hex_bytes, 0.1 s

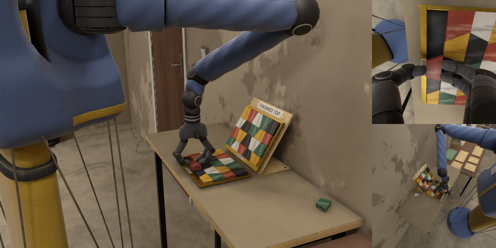R 8 634 1339, 0 100 0, 94 0 33, 29, tips 0 -27 159, 15 24 160, -15 25 160. Base. Camera 669, -1 33 94, 100 4 0

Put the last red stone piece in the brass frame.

7FD80281A800800800E72800800800800800800800800800800800800
